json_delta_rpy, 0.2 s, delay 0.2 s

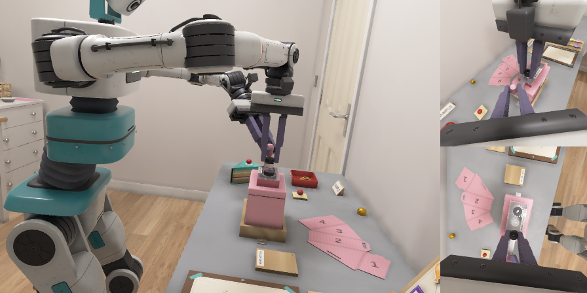R 521 -111 175, 0 0 -100, -98 17 0, 22. L 533 -37 178, 39 -63 -67, -85 -53 0, 20. Base. Camera 326 -923 396, 7 97 -24, 100 -5 8

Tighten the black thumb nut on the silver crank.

{"right": {"rotation": {"roll": 0.0, "pitch": 0.0, "yaw": 0.6}, "grip": 0.27}, "left": {"grip": 0.00}}
